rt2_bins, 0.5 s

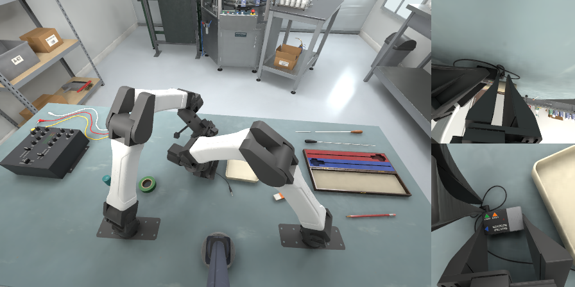R 365 42 17, 53 -22 -82, -33 -94 4, 60. L 409 66 18, -27 -64 -72, 94 -35 -4, 12. Camera -84 3 640, 63 3 -78, 5 -100 0

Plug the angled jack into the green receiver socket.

0 128 128 128 128 128 128 86 141 147 168 135 135 148 153
